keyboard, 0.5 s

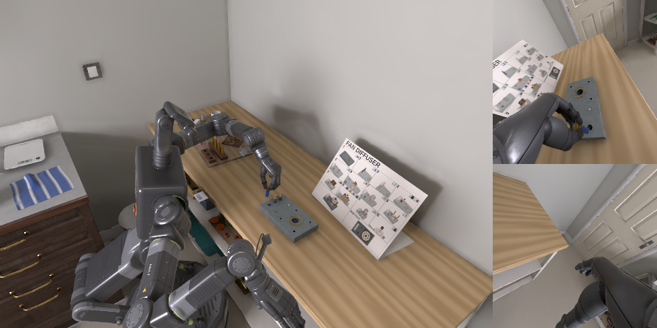R 81 851 477, 0 100 0, 87 0 -49, 96, tips 15 -12 123, 21 106 124, 4 106 125, -13 107 122, -28 104 102. L 85 917 1084, -9 99 -13, -82 0 57, 5, tips 16 -36 124, 23 -54 125, 6 -57 125, -10 -42 56, -22 -41 51. Base. Camera 1033, -1 59 81, 100 1 0

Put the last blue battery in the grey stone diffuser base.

R> w1 L> d7 f27 s8 k4 q2 j2 x5 thumb -1 3 1 index -1 -1 1 middle 0 -2 1 ring 0 -1 -1
